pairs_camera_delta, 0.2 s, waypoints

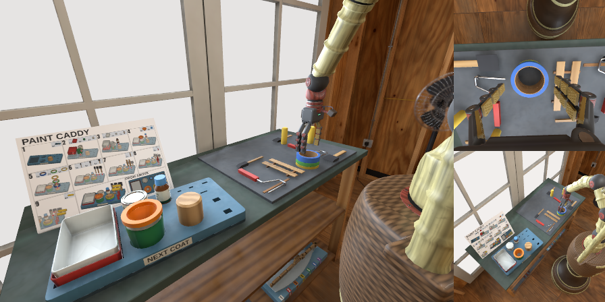R 367 -18 906, 4 92 39, -79 27 -56, 114. Base. Camera 1278, -4 -93 -38

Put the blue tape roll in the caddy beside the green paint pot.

position x=+0 y=+3 z=+1
